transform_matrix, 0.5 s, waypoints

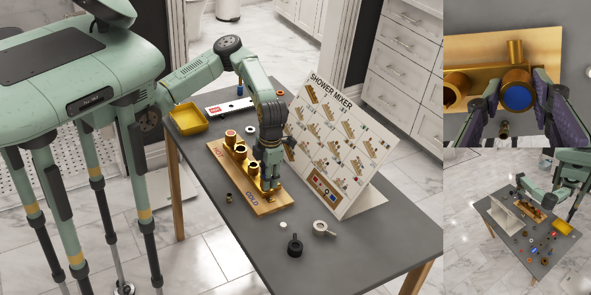R 395 -391 81, 0 -1 -100, -41 -91 1, 36. Base. Camera -396 -980 1022, 55 54 -64, 70 -71 0
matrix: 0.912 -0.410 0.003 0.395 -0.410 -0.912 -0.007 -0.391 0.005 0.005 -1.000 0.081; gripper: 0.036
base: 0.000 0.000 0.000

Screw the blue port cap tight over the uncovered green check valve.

matrix: 0.083 -0.997 -0.005 0.395 -0.997 -0.083 -0.006 -0.390 0.006 0.006 -1.000 0.080; gripper: 0.001
